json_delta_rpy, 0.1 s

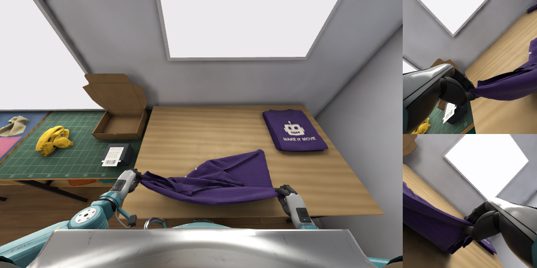R 259 -314 115, 62 -1 -78, 78 -1 62, 0, tips 16 41 123, 21 56 125, 4 56 125. L 305 261 130, 34 -1 -94, -94 3 -34, 0, tips 10 -43 123, 21 -55 125, 5 -57 125. Base. Head 0 52. Camera 115 0 689, 62 0 -79, 0 -100 0

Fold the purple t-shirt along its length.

{"right": {"position": {"x": 8.0, "y": -0.8, "z": 4.8}, "rotation": {"roll": -0.1, "pitch": 1.7, "yaw": 0.1}}, "left": {"position": {"x": 1.8, "y": 0.7, "z": 2.3}, "rotation": {"roll": 0.0, "pitch": -0.4, "yaw": 0.7}}}
